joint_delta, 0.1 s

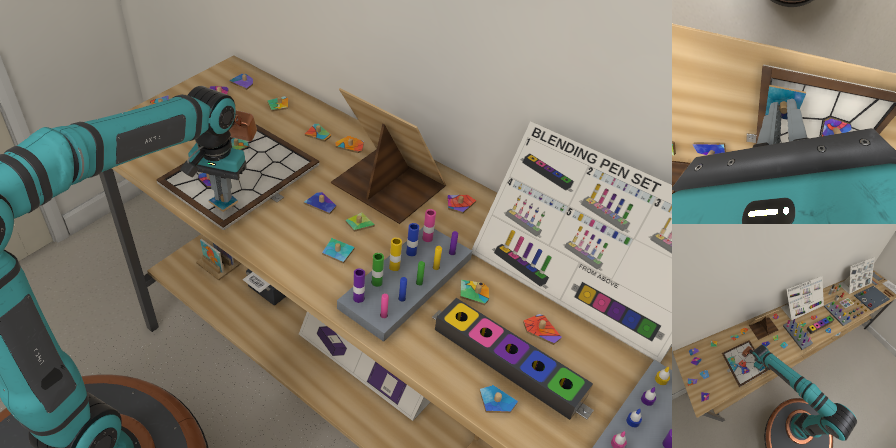R joints -43 -6 115 0 71 -13, 442 349 58, 0 0 -100, -83 56 0, 11. Base. Camera 370 -842 1092, 19 69 -69, 96 -27 -1

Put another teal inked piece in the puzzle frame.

R499504512504485493489 B500500500
